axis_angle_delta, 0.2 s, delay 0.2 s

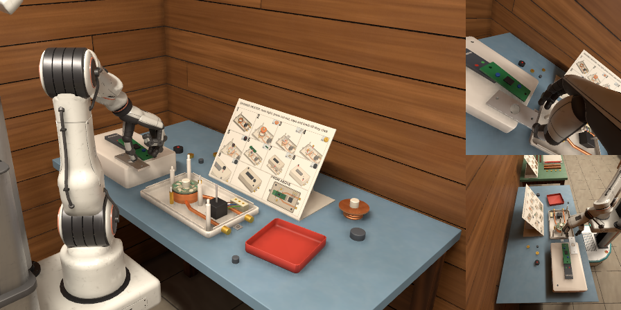R 435 322 133, 0 4 -100, 100 -3 -1, 49, tips 21 32 176, 33 103 178, 9 103 178, -14 57 93, -30 56 84. Base. Camera -384 -929 787, 64 65 -41, 72 -70 2

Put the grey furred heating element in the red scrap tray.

position: 3.6 -8.4 2.1; rotation: -0.06 0.02 -1.00 26.1; gripper: 4.5; thumb: 0.0 0.3 0.0; index: 0.0 -0.5 0.0; middle: 0.0 -0.5 0.0; ring: 0.0 0.1 0.1; little: 0.1 -0.1 0.0
base: 0.0 0.0 0.0
